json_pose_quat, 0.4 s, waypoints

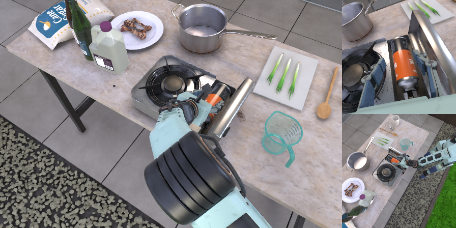R 633 -7 972, 54 -57 -62, -73 -68 -2, 74. Camera 127 222 1734, 53 -10 -84, -22 -98 -2
{"arm": {"position": [0.633, -0.007, 0.972], "rotation": [0.168, 0.823, -0.363, 0.404], "gripper": 0.074}}

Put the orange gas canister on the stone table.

{"arm": {"position": [0.639, -0.014, 0.970], "rotation": [0.170, 0.829, -0.357, 0.396]}}
